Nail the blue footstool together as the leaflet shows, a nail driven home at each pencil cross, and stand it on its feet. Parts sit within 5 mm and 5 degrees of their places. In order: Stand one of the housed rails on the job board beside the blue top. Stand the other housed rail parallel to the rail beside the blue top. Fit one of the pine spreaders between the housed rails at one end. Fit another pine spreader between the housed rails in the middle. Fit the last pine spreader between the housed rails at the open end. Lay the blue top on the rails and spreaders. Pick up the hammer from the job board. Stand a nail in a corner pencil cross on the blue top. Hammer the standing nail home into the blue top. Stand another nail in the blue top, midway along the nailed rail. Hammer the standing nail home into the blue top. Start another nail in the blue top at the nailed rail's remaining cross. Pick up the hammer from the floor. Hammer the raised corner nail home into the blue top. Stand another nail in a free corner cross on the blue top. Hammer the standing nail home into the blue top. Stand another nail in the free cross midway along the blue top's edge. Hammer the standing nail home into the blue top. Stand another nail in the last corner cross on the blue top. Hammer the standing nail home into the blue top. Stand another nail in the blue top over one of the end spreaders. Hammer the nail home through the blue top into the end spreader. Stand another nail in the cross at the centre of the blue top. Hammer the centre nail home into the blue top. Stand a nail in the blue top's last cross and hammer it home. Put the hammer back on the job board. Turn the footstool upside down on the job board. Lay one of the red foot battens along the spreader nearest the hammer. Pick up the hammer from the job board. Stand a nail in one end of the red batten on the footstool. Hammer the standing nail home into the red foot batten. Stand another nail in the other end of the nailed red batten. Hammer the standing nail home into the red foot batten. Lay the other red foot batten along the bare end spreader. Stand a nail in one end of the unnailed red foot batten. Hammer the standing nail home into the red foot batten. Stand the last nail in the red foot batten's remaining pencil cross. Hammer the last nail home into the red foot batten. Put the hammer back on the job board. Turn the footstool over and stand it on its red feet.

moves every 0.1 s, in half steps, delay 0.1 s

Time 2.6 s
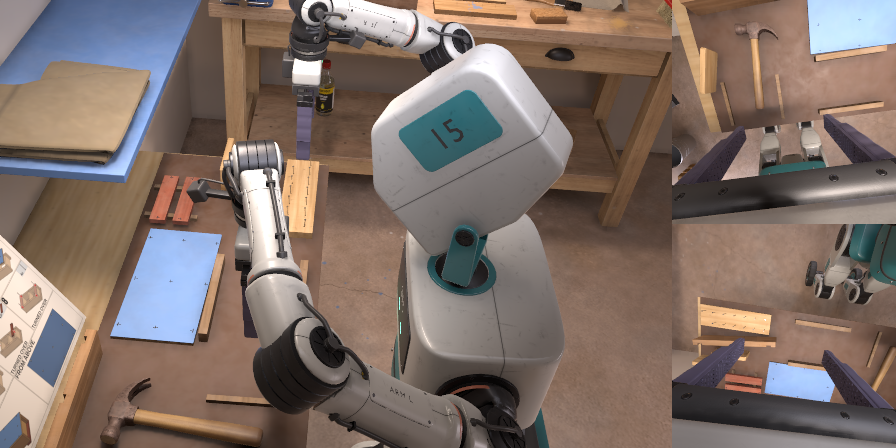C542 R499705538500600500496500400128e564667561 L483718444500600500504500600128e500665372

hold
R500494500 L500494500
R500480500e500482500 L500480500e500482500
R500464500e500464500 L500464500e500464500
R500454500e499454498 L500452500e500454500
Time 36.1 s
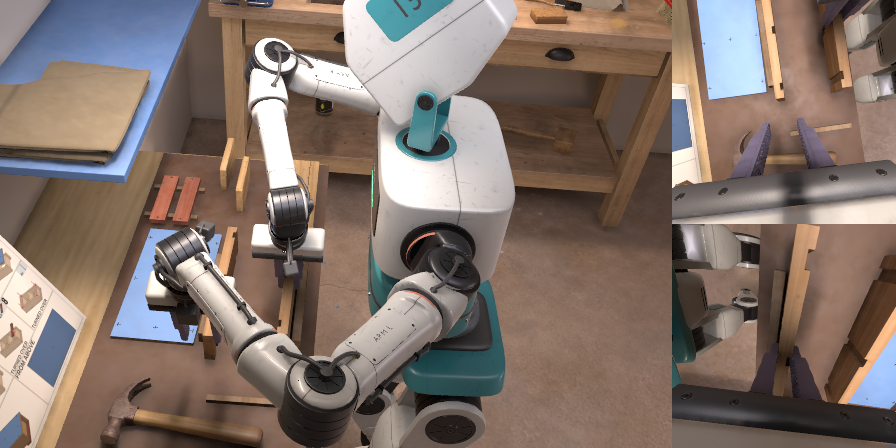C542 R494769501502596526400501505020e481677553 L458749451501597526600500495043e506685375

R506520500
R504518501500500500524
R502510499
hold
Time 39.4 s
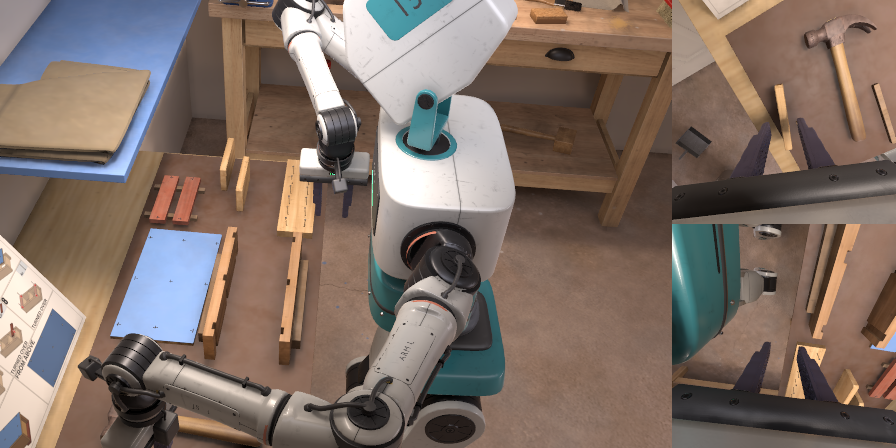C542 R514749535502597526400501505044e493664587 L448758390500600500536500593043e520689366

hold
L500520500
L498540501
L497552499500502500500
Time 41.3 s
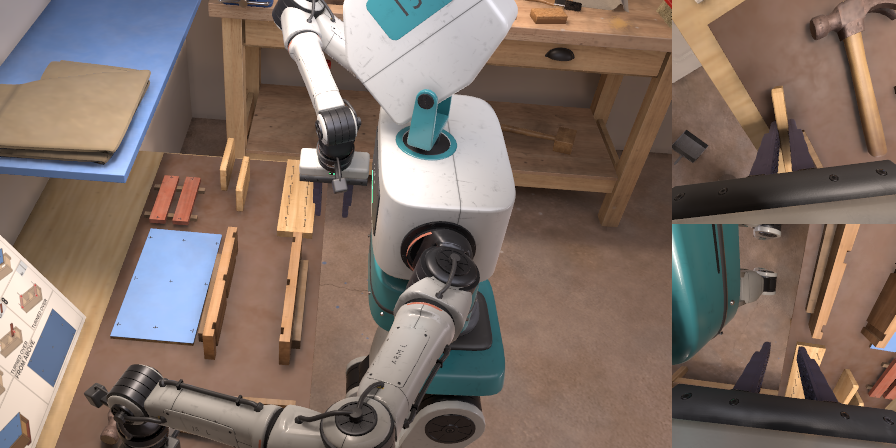C542 R514749535502597526400501505044e493664587 L448773390500600500537500593014e518693367

hold
L500496500
L500476500
L500450500
L501424504e503474501
L503410510500498500500
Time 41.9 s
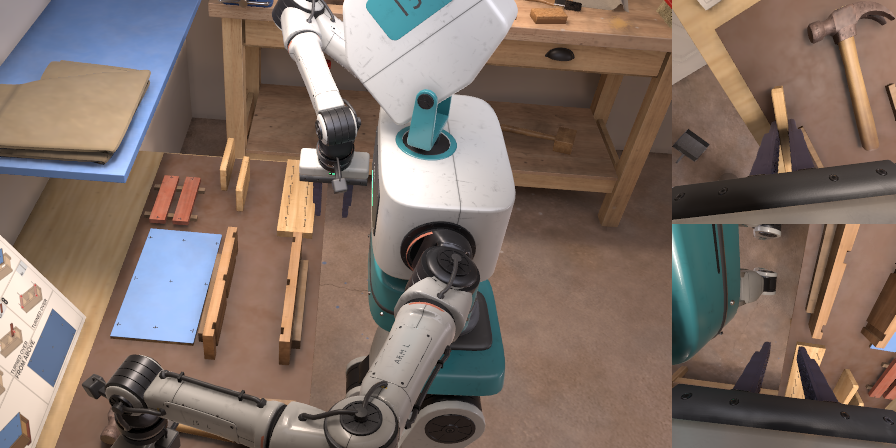C542 R514749535502596526400501505044e493664587 L448764390500600500537500593014e519691366

L511422536498496501500
L522448564499492498500
L529474585499490498500
L533492597499490498500
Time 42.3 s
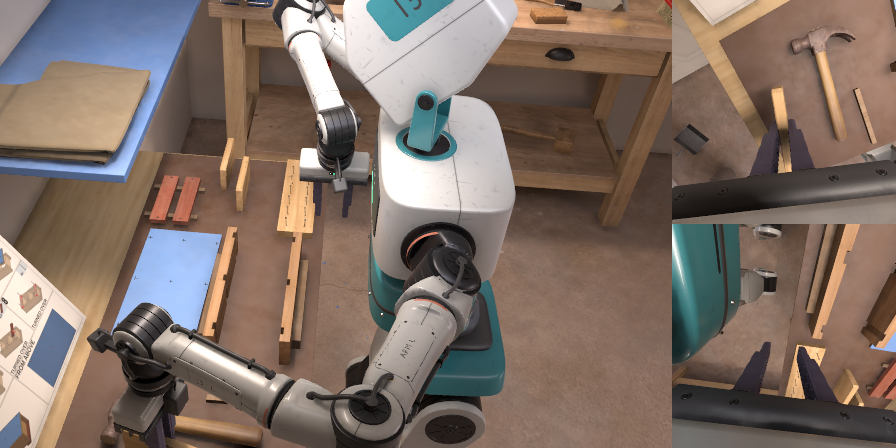C542 R514749535502597526400501505044e493664587 L452751403500600499532501595014e518687367

L534500600502490499500
L534500600502488499500e474484517
L534500600502488499500e467478523
L536500600502490499500e461480529
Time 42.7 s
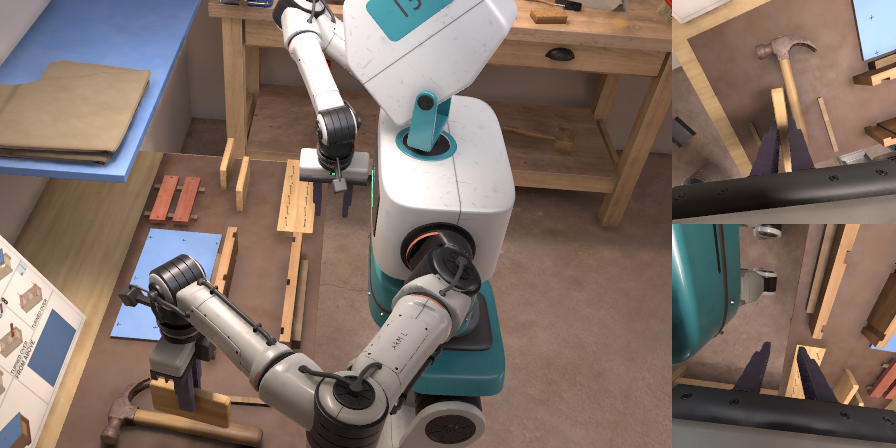C542 R514749535502596526400501505044e493664587 L460751424500600499523501597014e512684371

L534500600502490499500e456484533
L534500600502488499500e452480540
L534500600502488499500e450478547
L536500600502488499500e448478554
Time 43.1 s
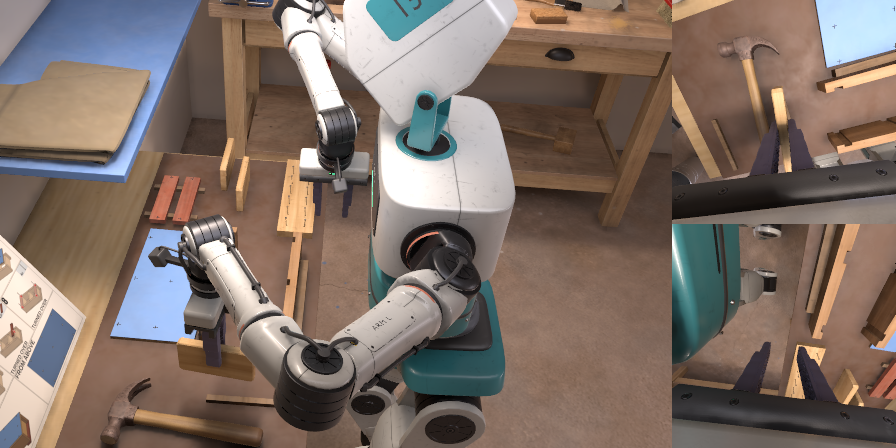C542 R514749535502596526400501505044e493664587 L467751446500600499515501599014e502679380

L536500600502488499500e448478561
L532500595502490499500e452478566
L526508576502492499500
L519512555502494499500
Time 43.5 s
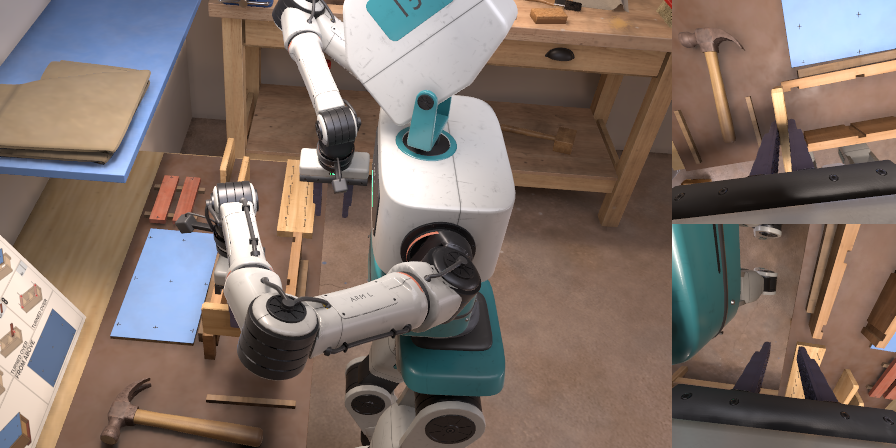C542 R514749535502596526400501505044e493664587 L474752466500600499507501600014e491675394

L509510529
hold
hold
L500500500
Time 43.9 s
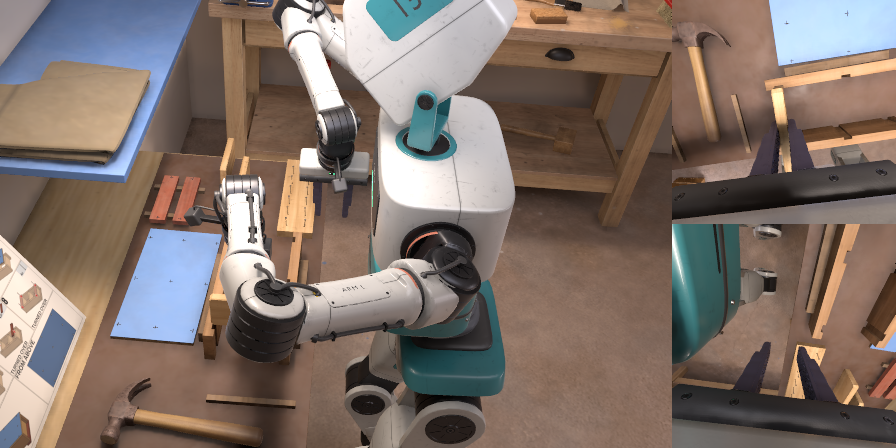C542 R514749535502597526400501505044e493664587 L475753470500600500506500600014e489675397

hold
L502508499500498500500
L502516499
L502520499500498500500
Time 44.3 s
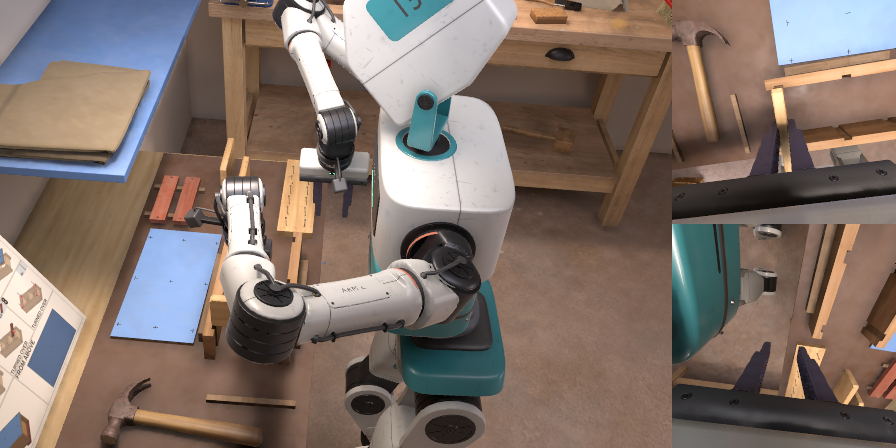C542 R514749535502597526400501505044e493664587 L476755470500600500505500600014e489676397

L500520500
hold
hold
hold
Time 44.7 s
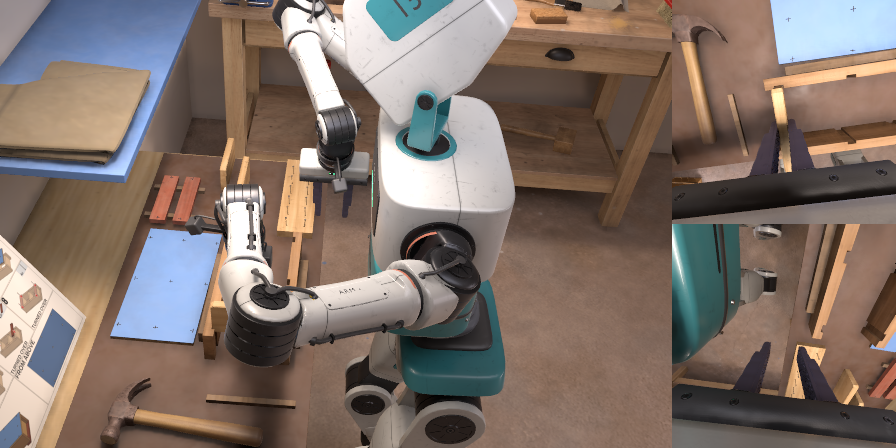C542 R514749535502597526400501505044e493664587 L476758470500600500505500600014e488677397

L500500500
hold
L500512500
L500532500
L502550499501500502500
L502558499
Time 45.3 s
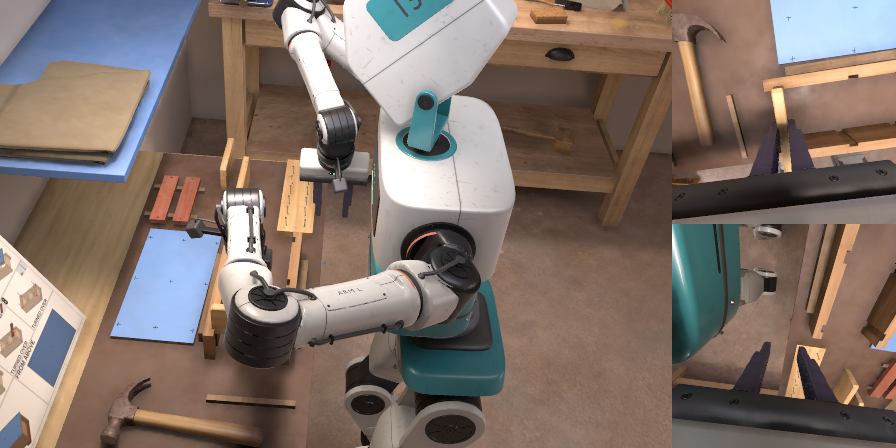C542 R514749535502597526400501505044e493664587 L476763470500600500505500600014e487680397

L500552500
L498542501e492514509
L500526500500500500522
L500510500
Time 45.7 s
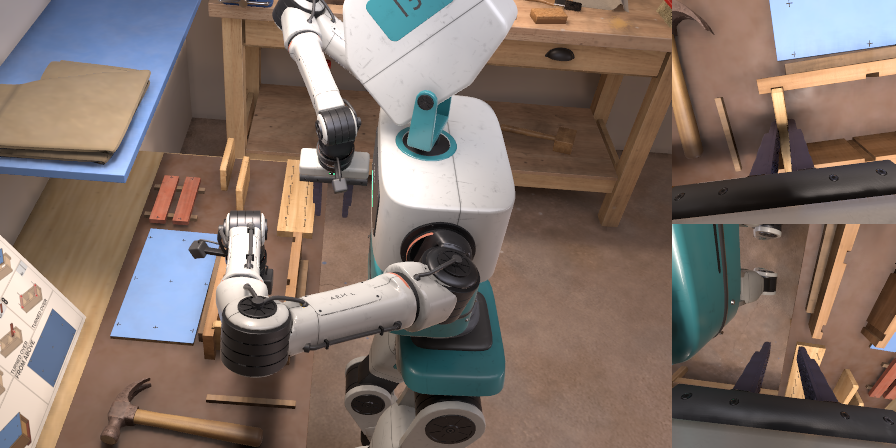C542 R514749535502597526400501505044e493664587 L476773470500600500505500600014e485684399

hold
hold
hold
hold
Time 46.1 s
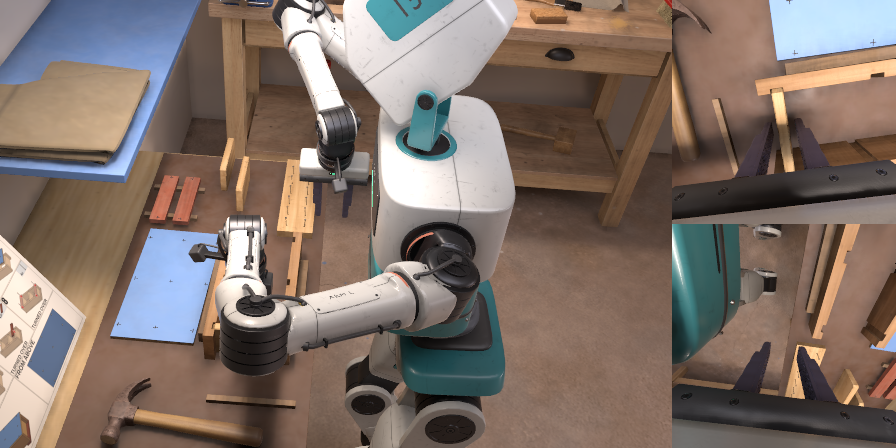C542 R514749535502597526400501505044e493664587 L476774470500600500505500600036e485684399

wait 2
R482502516 L500476500
R461506535 L499450498
R444510554 L499428490
R432512564e539528578 L499420477
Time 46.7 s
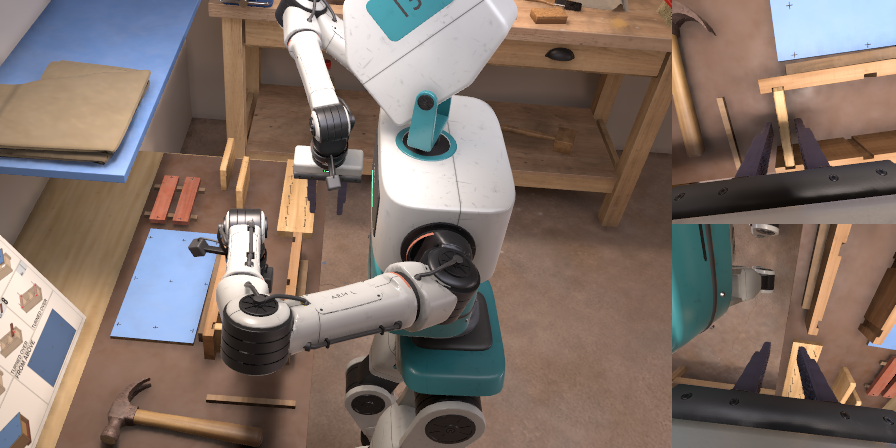C542 R508750540502597526400501505044e496668597 L476767469499600500505500600036e488680396

R426510570 L499428450
R424510570 L498444427
R424512570 L497458430
R422512571 L498470446
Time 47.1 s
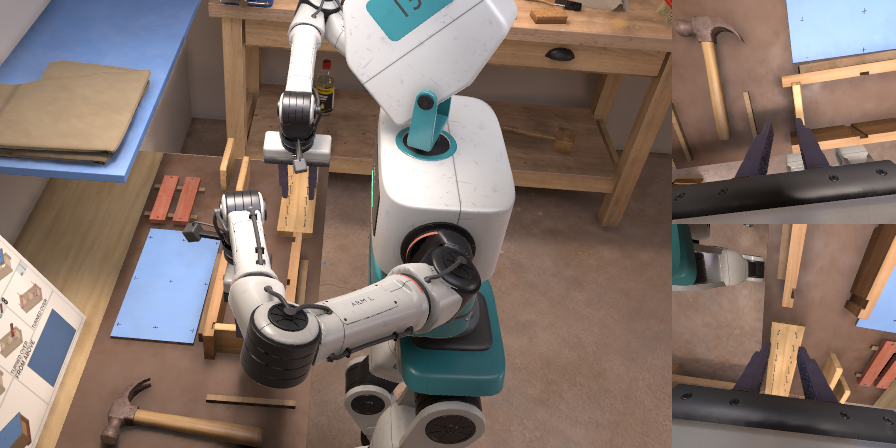C542 R492752555503597526400501505044e506675612 L475752458499600501505499600036e498677384

R421512573 L499484471e523490480
R421512573501498502500 Le507492496
R422512571
R426512565e512508511
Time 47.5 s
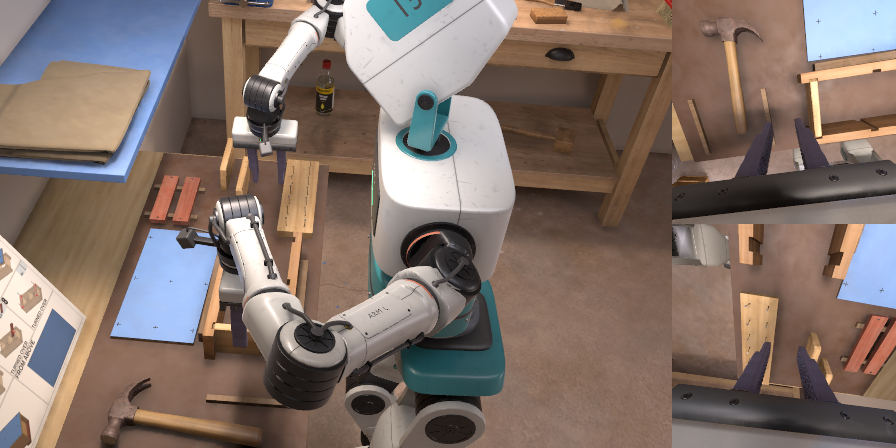C542 R475755571503597525400501505044e512680619 L475749452500600500505500600036e501676382

R438510555
R452506540
R473502521
R490500507
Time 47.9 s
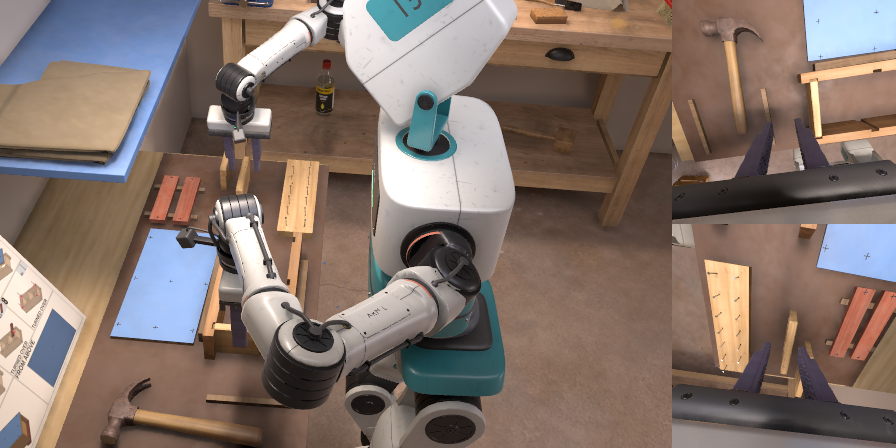C542 R463757582502597525400501505044e512681619 L475749452500600500505500600036e501676382

hold
R500500500501500502500
hold
R500502500
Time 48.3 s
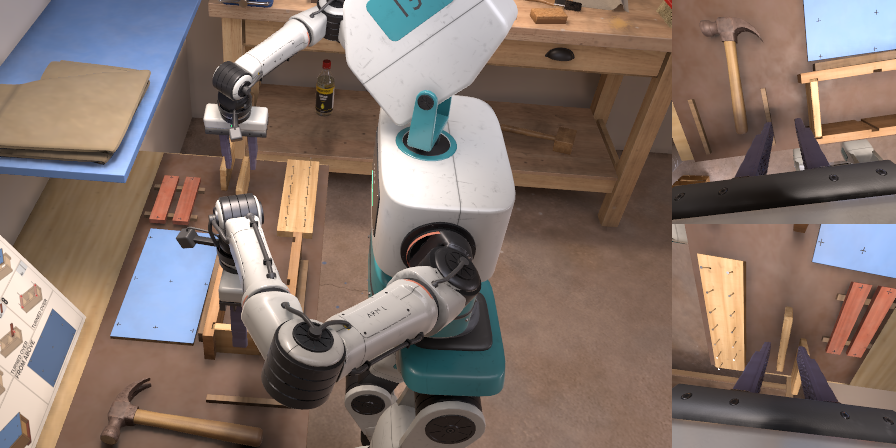C542 R463757582501597526400500505044e513681619 L475749452500600500505500600036e501676382

R499518498
R499538498
R499550498
R500552500
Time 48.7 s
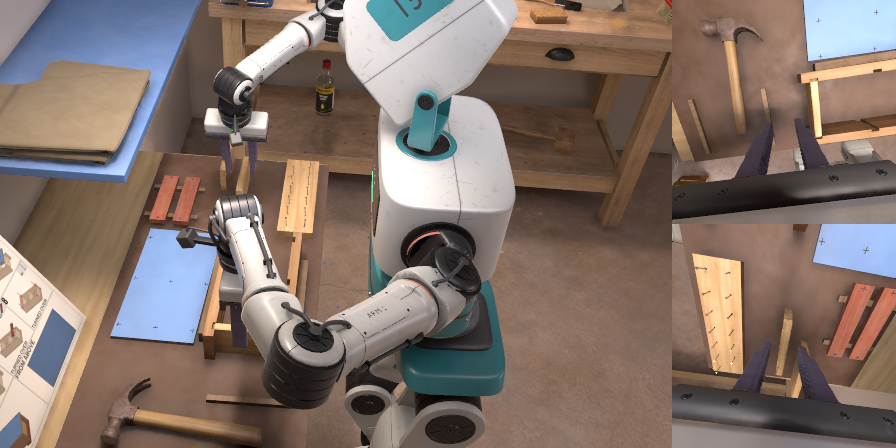C542 R463763582501597526400500505044e511684619 L475749452500600500505500600036e501676382

R500548500
R500540500
R500524500
hold
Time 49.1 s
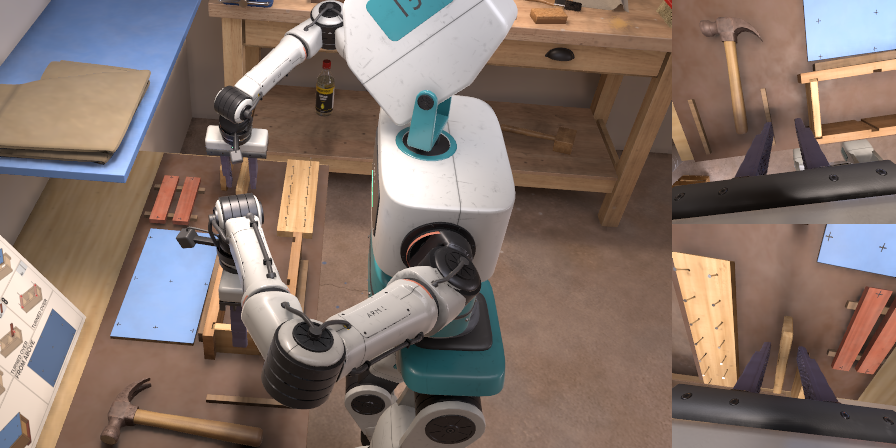C542 R463772582501597526400500505044e510687619 L475749453500600500505500600036e501676382

hold
hold
hold
R499500498501500502460
R499500498501500502460
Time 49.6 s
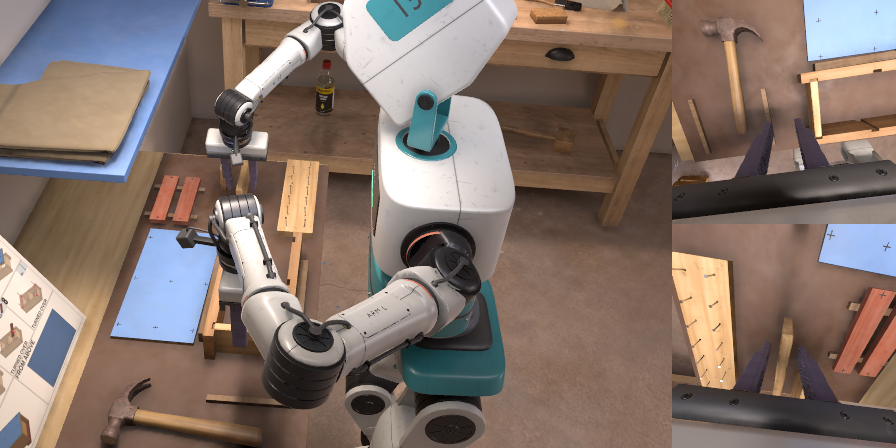C542 R463772582501597526400499505044e510687619 L475749452500600500505500600036e501676382

R500500500500500500460
hold
R500500500500500500460
hold
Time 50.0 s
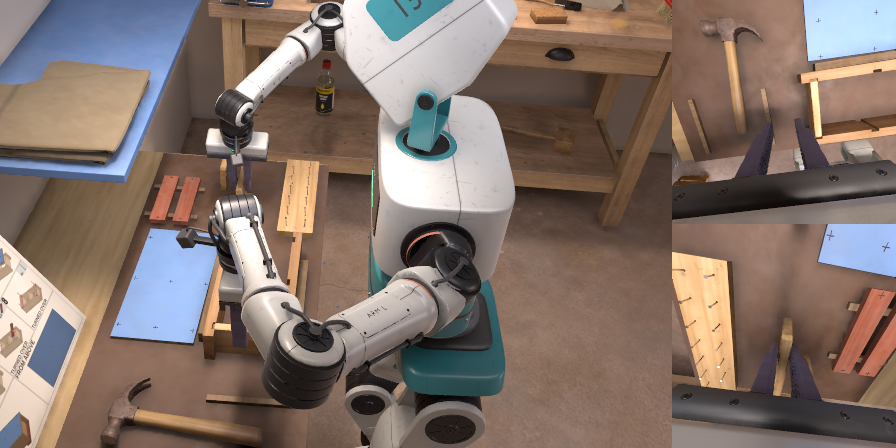C542 R463772582501597526400499505015e510687619 L475749452500600500505500600036e501676382

R500496500
R500476500
R500450500500502500500
R499424498e511466501
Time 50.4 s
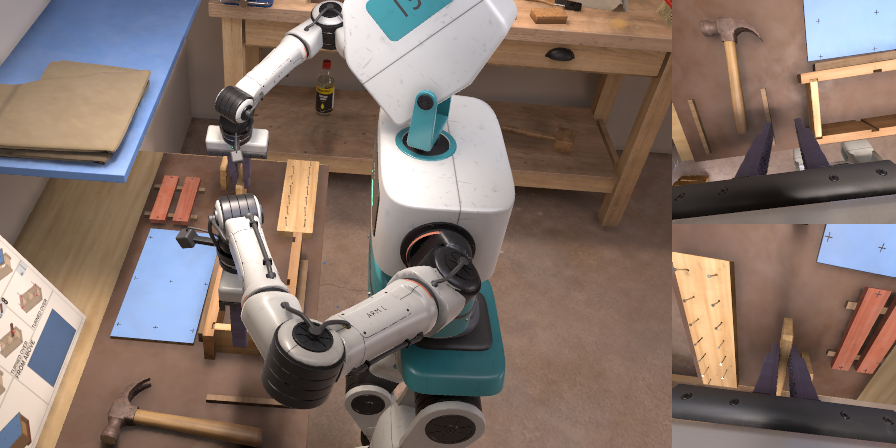C542 R463767582500597526400499505014e511686619 L475749453500600500505500600036e501676382

R501410491499506498500e507458496
R504424472499516498500
R506450452500528500500
R507476441502534499500
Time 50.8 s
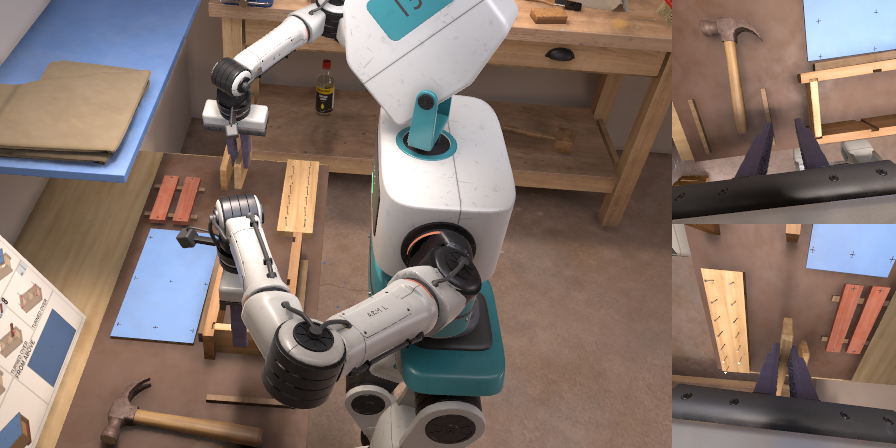C542 R464751576504597525401499517014e509678616 L475749453500600500505500600036e501676382

R507492437502534499500
R507500437500536500500
R508500439498536501500
R508500439498536501500
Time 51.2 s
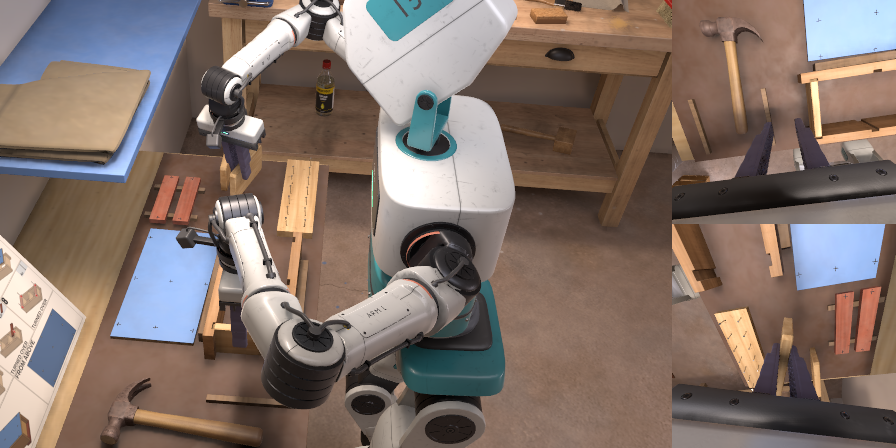C542 R465751563511597524410499543014e501676608 L475749452500600500505500600036e501676382

R509500436500534500500
R509500434500534500500e472486457
R507500437500536500500e474488458
R507500437500536500500
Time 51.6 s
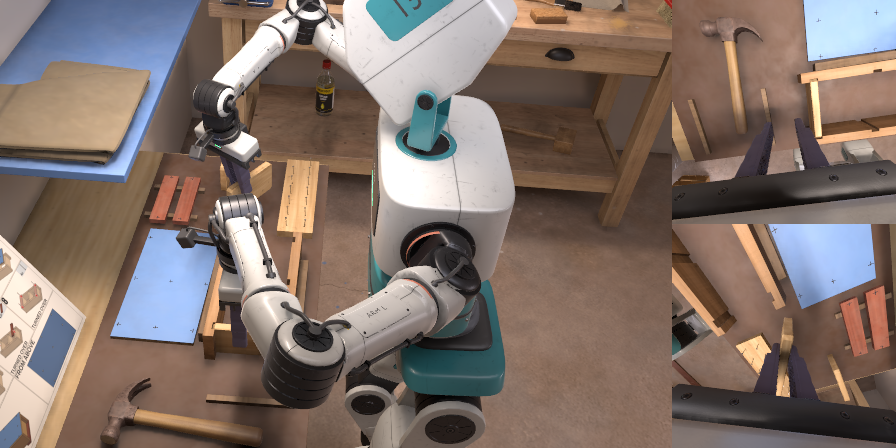C542 R467750549517597520424499565014e494674598 L475749452500600500505500600036e501676382

R507500437500536500500
R507500437500536500500
R507500435498536501500
R507500435498534501500
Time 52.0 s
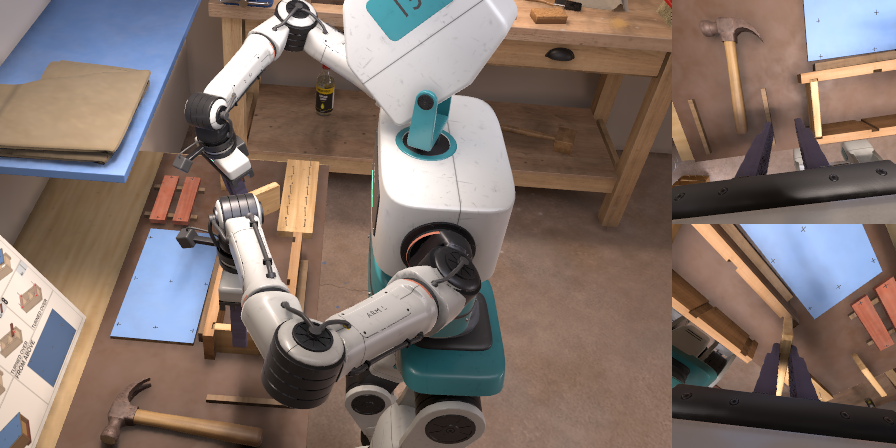C542 R469751534522597515445500584014e490674590 L475749452500600500505500600036e501676382

R507498437500534500500
R507500435501536502500
R507500435500536500500
R507500437500536500500
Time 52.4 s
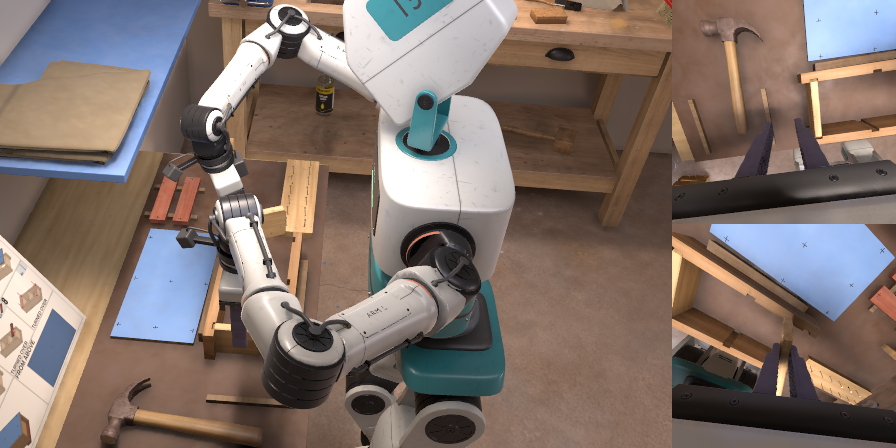C542 R470751520525597509469499595014e486674581 L475749452500600500505500600036e501676382

R507500437498536501500e490494463
R505500437498534501500e492492463
R504502440500532500500
R505508448500528500500
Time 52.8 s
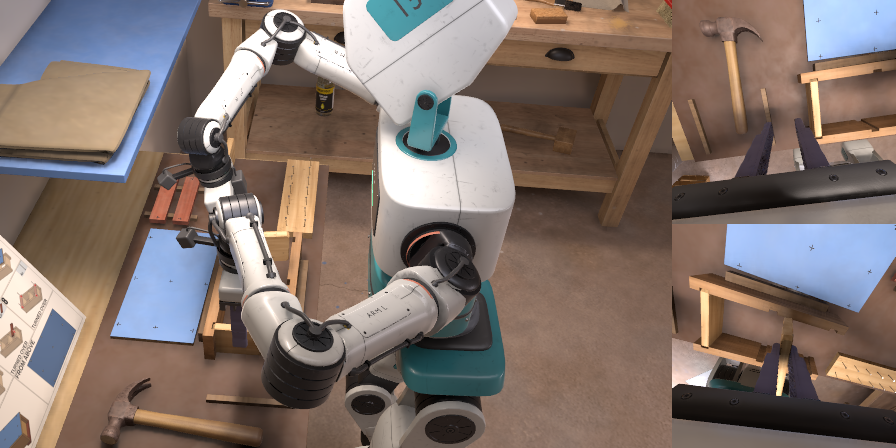C542 R471751507526597502495499600014e484673573 L475749452500600500505500600036e501676382

R504512461500522500500
R502508480498512501500 L500500500
R500502494
hold
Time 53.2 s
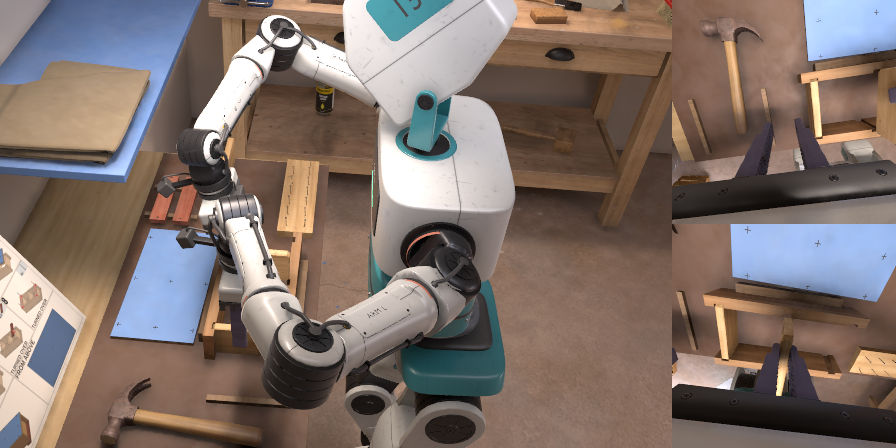C542 R472753501526597499505500600014e483673570 L475749452500600500505500600036e501676382

hold
R500506500
R502512499
R503514501
R500514500
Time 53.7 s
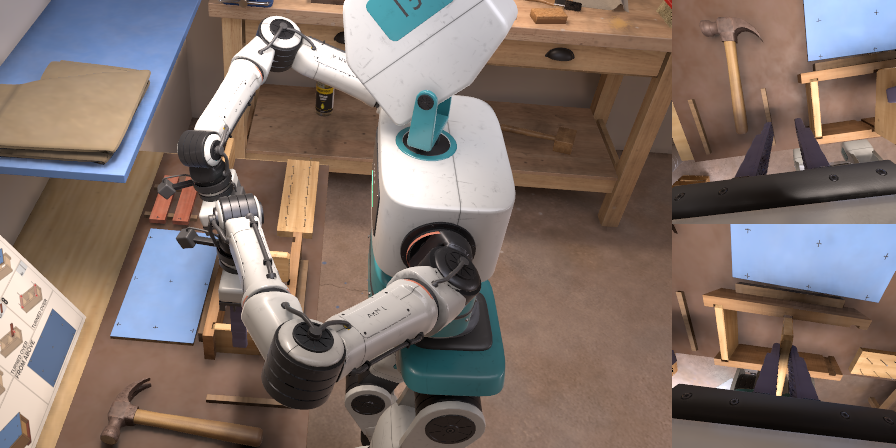C542 R472754501526597499505500600014e483674570 L475749452500600500505500600036e501676382

R500514500
R500512500
R500508500
hold
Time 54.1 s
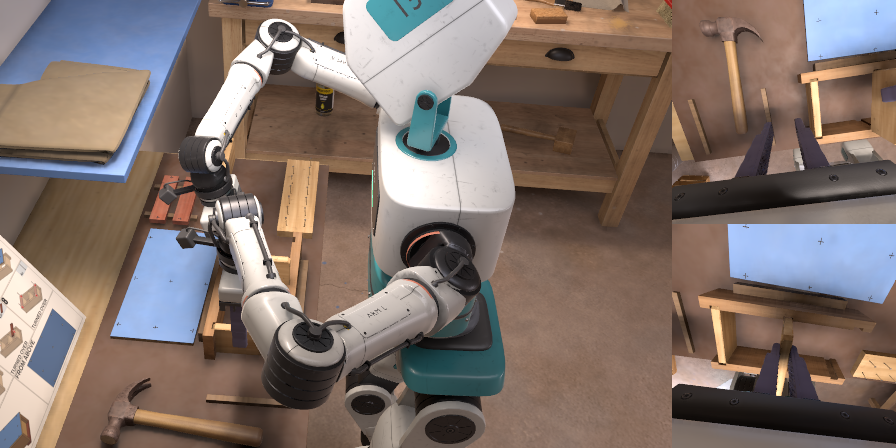C542 R472757501526597499505500600014e483676570 L475749452500600500505500600036e501676382

hold
hold
R500522500
R500544500
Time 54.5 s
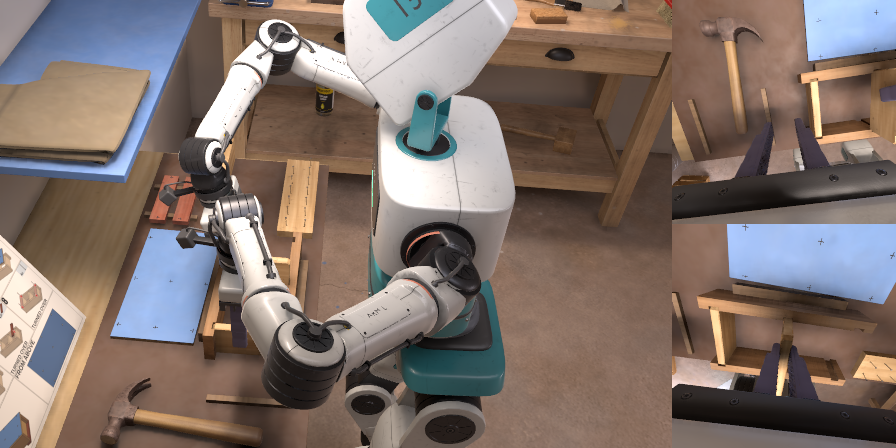C542 R472759501526597499505500600014e482676570 L475749452500600500505500600036e501676382

R500556500
R500554500500502500500
R500546500
R500536500500500500522
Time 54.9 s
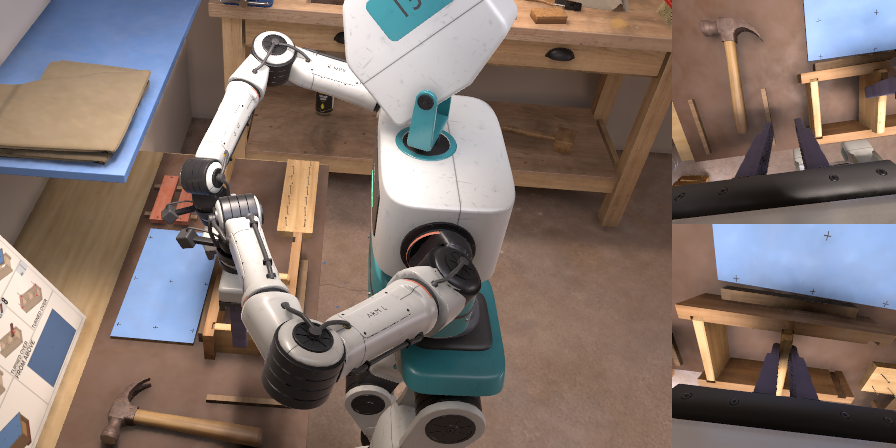C542 R472770501526597499506500600014e481682569 L475749452500600500505500600036e501676382

R500520500
hold
hold
R500500500
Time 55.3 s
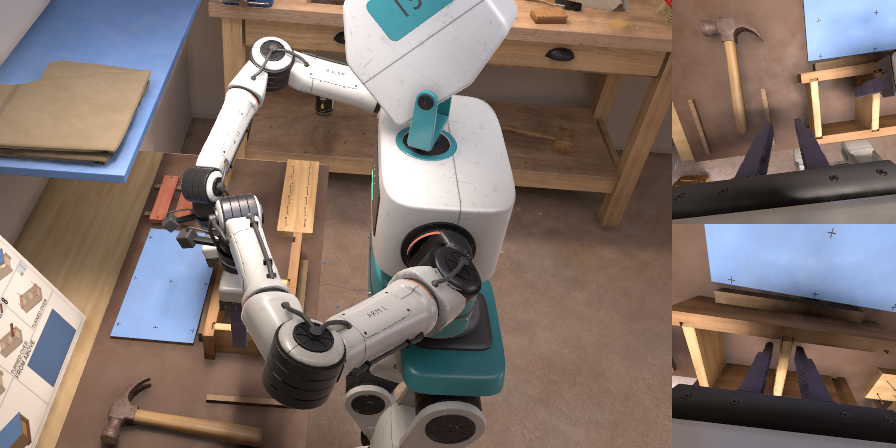C542 R472773501526596499506500600036e480684568 L475749452500600500505500600036e501676382

hold
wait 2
R500472500
R499446503
R498432513500506500500
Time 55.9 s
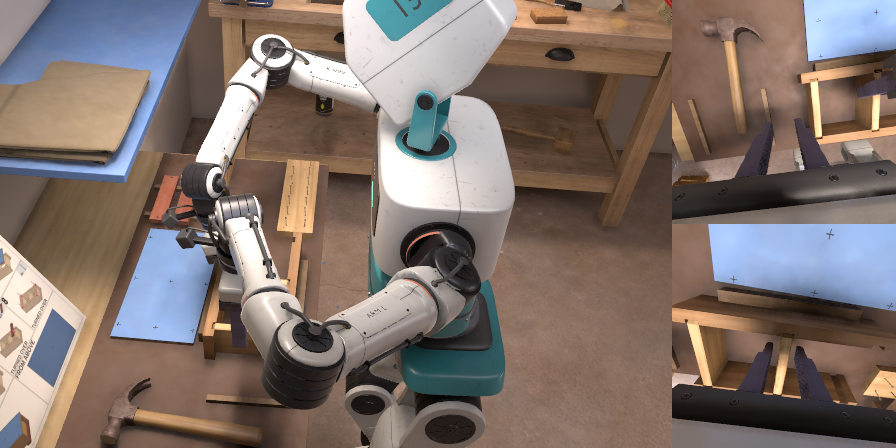C542 R472767501526597499506500600036e481681569 L475749452500600500505500600036e501676382

R496436528500514500500
R492460553500524500500
R486486576500532500500
R485498586499538498500e532490582
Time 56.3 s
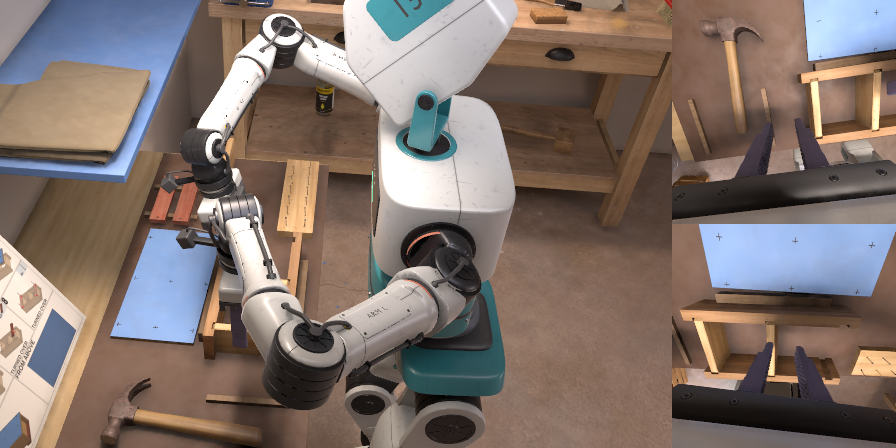C542 R470758512525597494523500597036e486676582 L475749452500600500505500600036e501676382

R484500587499538498500
R485498585502538499500
R485500585502538499500
R484500587502538499500
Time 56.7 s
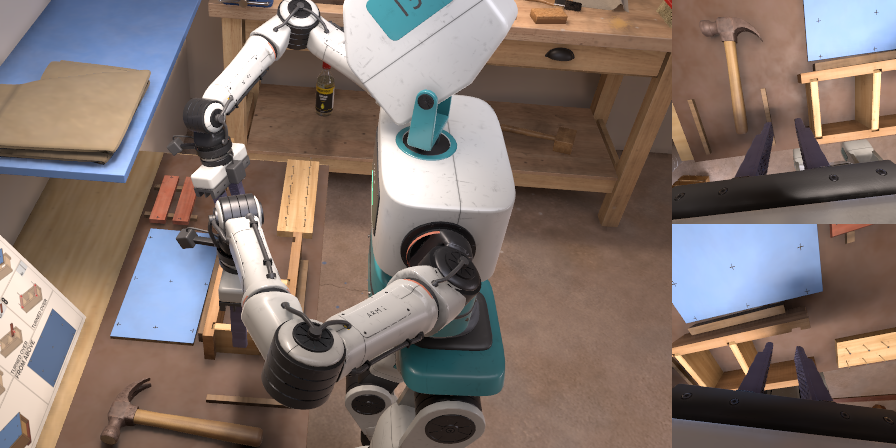C542 R467758531522597487550500587036e495675599 L475749452500600500505500600036e501676382

R484500587502536499500
R483498585500536500500
R483498585500538500503
R484498587502538499500
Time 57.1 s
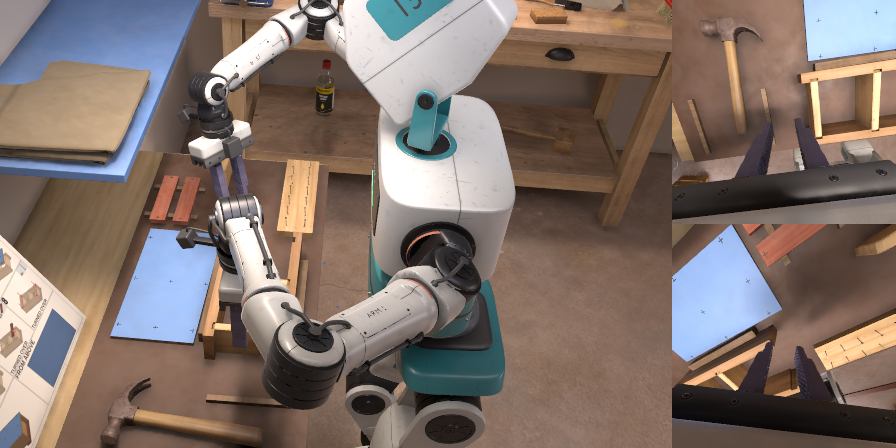C542 R463758550518596480573501569036e506677613 L475749452500600500505500600036e501676382

R484500587502536499507e548502539
R484500587502536499500e547504535
R484498587502538499500
R484498587502538499500
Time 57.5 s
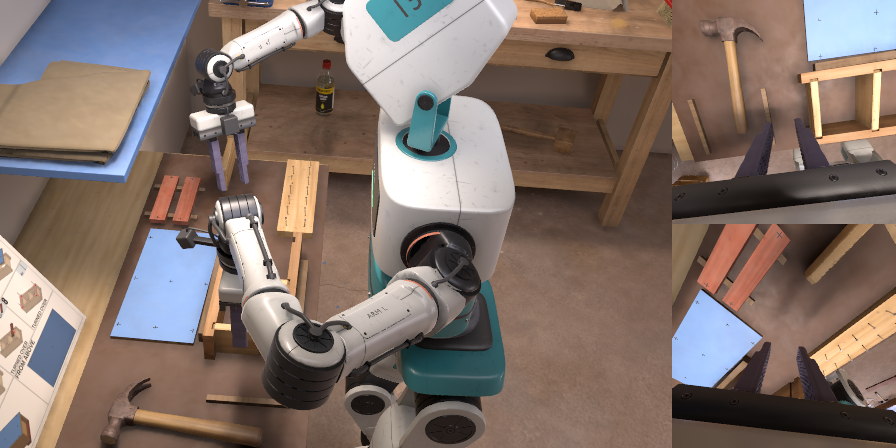C542 R459757569512596477589500545043e516679621 L475749452500600500505500600036e501676382

R482500588501538502500
R481498586501538502500e538524526
R484498587502538499500e532524521
R484500587502536499500e526514515
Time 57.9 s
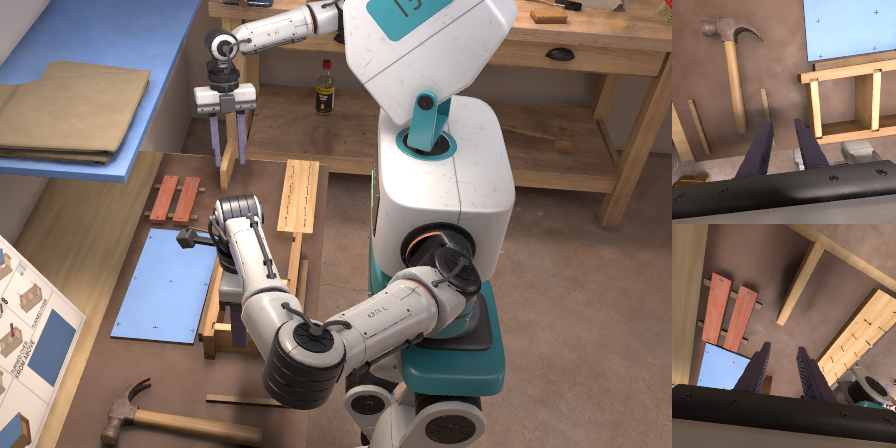C542 R456757588504597474598500518043e524684627 L475749452500600500505500600036e501676382

R483500585502534499500
R485498572500530500500
R490500554500524500500
R495502529
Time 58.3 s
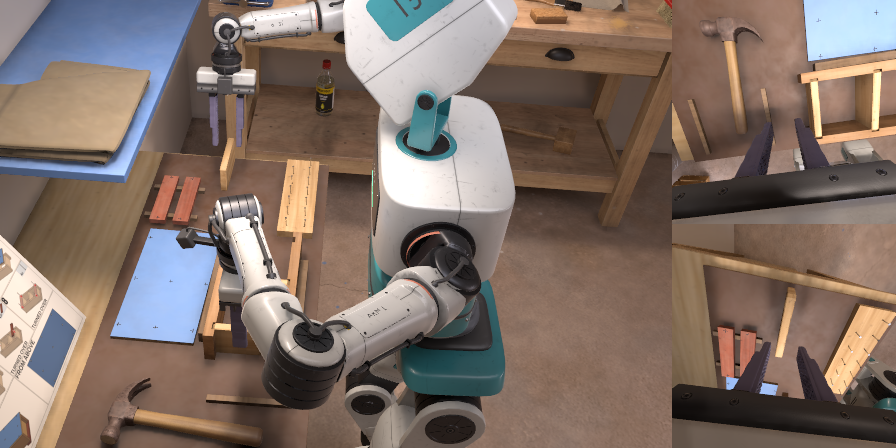C542 R453757604499596473600500495043e528685629 L475749452500600500505500600036e501676382

R498500507503504501500
hold
hold
R500520500499498498500
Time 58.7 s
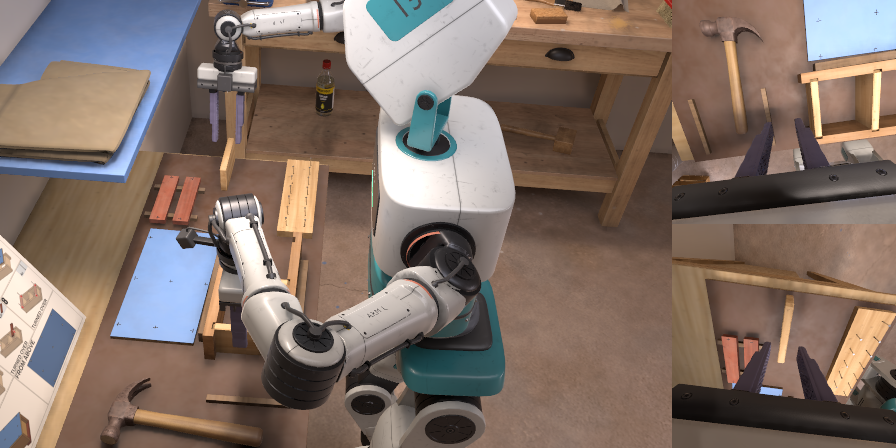C542 R452757605498597474600501493043e529686629 L475749452500600500505500600036e501676382

R498540501
R498552501
R500554500500498500500
R502550499
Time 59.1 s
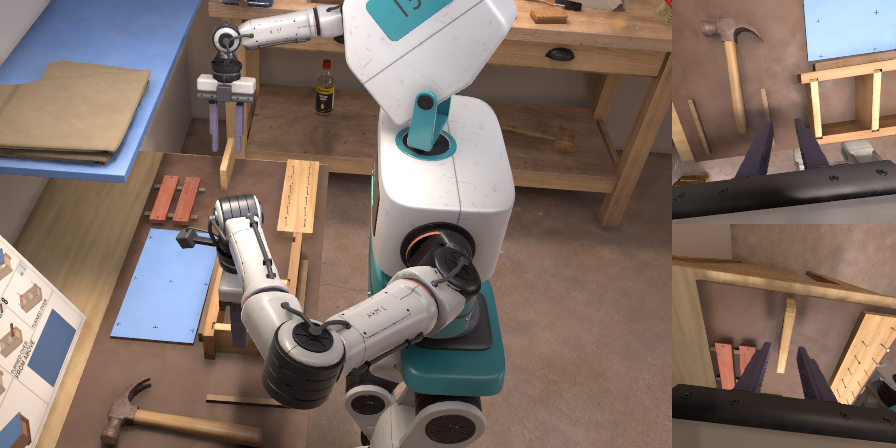C542 R452767605499597474600499495043e526688628 L475749452500600500505500600036e501676382

R500540500
R500522500
R500508500
hold
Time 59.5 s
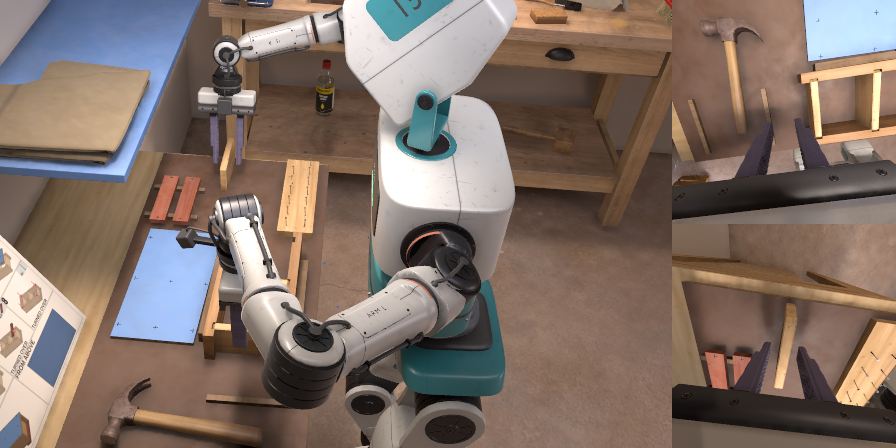C542 R452773605499597474600499495043e526690628 L475749452500600500505500600036e501676382

R500500500
R500500500500500500460
R500498500500500500460
R500498500500500500460
hold
R500500500500500500469
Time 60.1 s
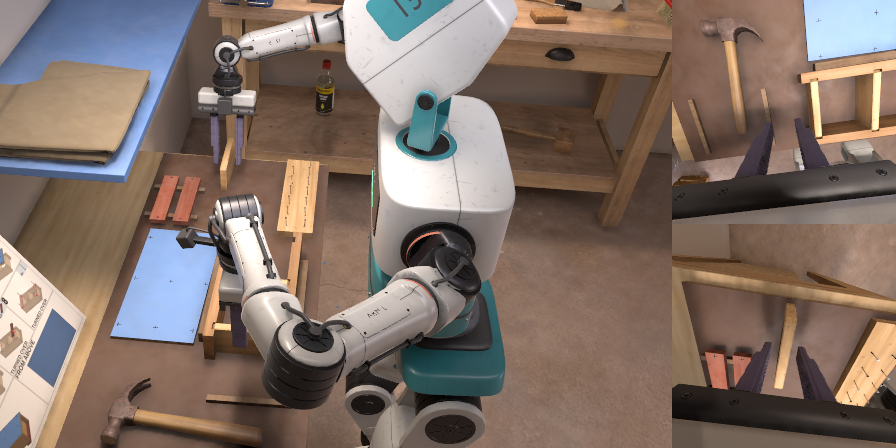C542 R452773605499597474600500495021e526690628 L475749452500600500505500600036e501676382

hold
R500496500
R500476500
R499450498
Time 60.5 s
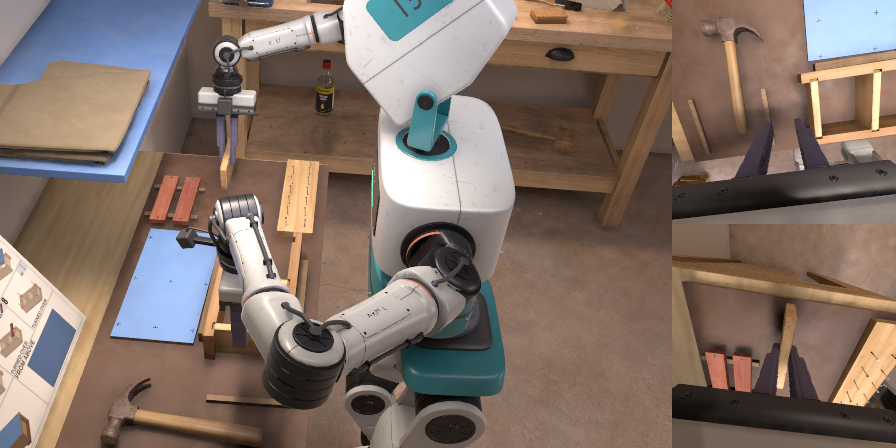C542 R452772605499597474600499495014e526689628 L475749452500600500505500600036e501676382

R501424496
R503410491501496502500e508472499
R509422474500484500500
R517448455500472500500
